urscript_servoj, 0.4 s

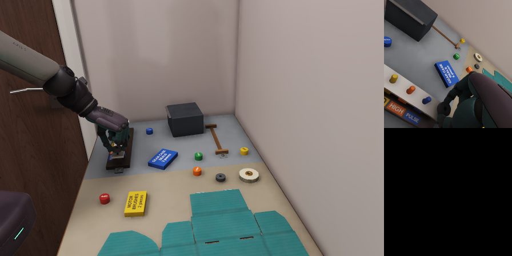R joints -86 14 -15 118 -46 36 90, 263 379 66, -2 0 -100, 96 30 -2, 12, tips 16 27 124, 15 62 125, 7 45 63, -10 42 56, -22 42 51. Torso joints 600. Base. Camera 605 -289 483, -16 88 -45, 99 17 -3
servoj([-1.5032, 0.2412, -0.2602, 2.0519, -0.8090, 0.6294, 1.5779])
rq_move(224)
set_thumb([0.016, 0.027, 0.124])
set_index([0.015, 0.062, 0.125])
set_middle([0.007, 0.045, 0.063])
set_ring([-0.010, 0.042, 0.056])
set_little([-0.022, 0.042, 0.051])
set_torso([0.600])
set_base([0.000, 0.000, 0.0000])

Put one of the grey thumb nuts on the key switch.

servoj([-1.5001, 0.2519, -0.2617, 2.0573, -0.8107, 0.6133, 1.5855])
rq_move(219)
set_thumb([0.016, 0.025, 0.124])
set_index([0.015, 0.064, 0.125])
set_little([-0.021, 0.041, 0.051])
